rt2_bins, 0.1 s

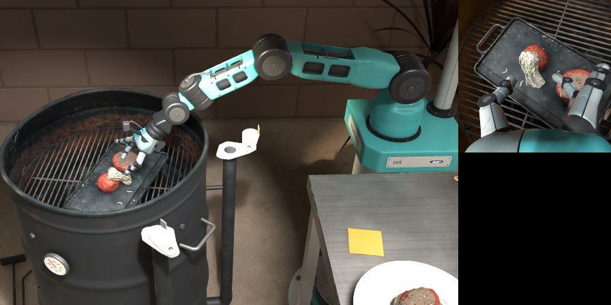R 83 -794 831, 16 -66 -74, -97 -25 2, 55, tips 0 -36 122, 19 85 110, 0 34 123, -19 86 108. Camera 1424 -590 1939, -78 6 -62, 5 100 2

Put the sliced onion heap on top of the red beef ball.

0 128 128 123 126 134 130 121 128 128 128 128 128 128 128 128 128 128 128 128
